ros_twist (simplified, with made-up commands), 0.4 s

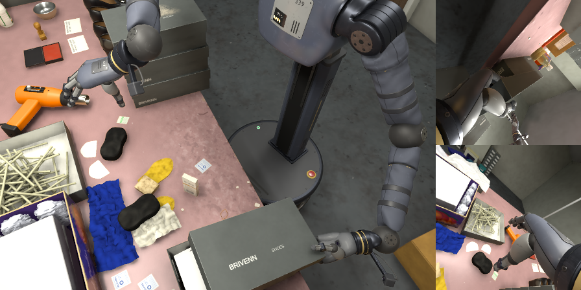R 688 -103 1089, 15 -22 -96, 84 -48 24, 96, tips 15 -13 123, 21 106 124, 4 106 125, -13 107 122, -28 104 102. L 465 464 854, 68 -48 56, -49 29 83, 15, tips 15 -25 123, 21 -55 124, 6 -55 123, -12 -54 120, -28 -83 109. Camera 800 494 1678, -37 -43 -82, -77 64 1

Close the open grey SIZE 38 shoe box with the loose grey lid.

right_twist: {linear: {x: 0.000, y: 0.000, z: 0.000}, angular: {x: 0.00, y: 0.00, z: 0.00}}
right_gripper: {position: 0.096}
right_thumb: {thumb_x: 0.000, thumb_y: 0.000, thumb_z: 0.000}
right_index: {index_x: 0.000, index_y: 0.000, index_z: 0.000}
right_middle: {middle_x: 0.000, middle_y: 0.000, middle_z: 0.000}
right_ring: {ring_x: 0.000, ring_y: 0.000, ring_z: 0.000}
right_little: {little_x: 0.000, little_y: 0.000, little_z: 0.000}
left_twist: {linear: {x: -0.015, y: 0.000, z: -0.035}, angular: {x: 0.00, y: 0.08, z: -0.04}}
left_gripper: {position: 0.059}
left_thumb: {thumb_x: 0.000, thumb_y: 0.025, thumb_z: 0.000}
left_index: {index_x: 0.001, index_y: -0.046, index_z: 0.000}
left_middle: {middle_x: -0.005, middle_y: -0.046, middle_z: 0.003}
left_ring: {ring_x: 0.001, ring_y: -0.060, ring_z: 0.001}
left_little: {little_x: -0.001, little_y: -0.025, little_z: -0.007}
